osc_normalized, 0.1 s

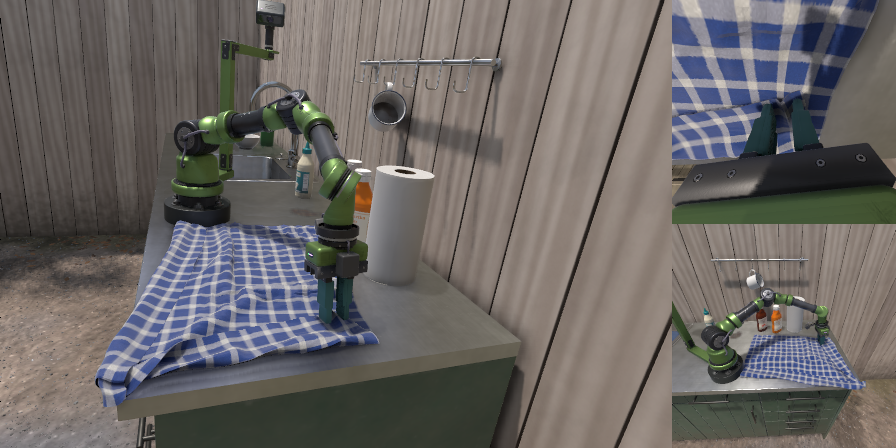R 461 -355 16, 8 -10 -99, 74 67 0, 23. Camera 561 -962 385, -17 93 -32, 97 22 11

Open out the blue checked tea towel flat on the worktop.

[0.000, -0.001, 0.005, 0.000, 0.000, 0.000, 0.64]
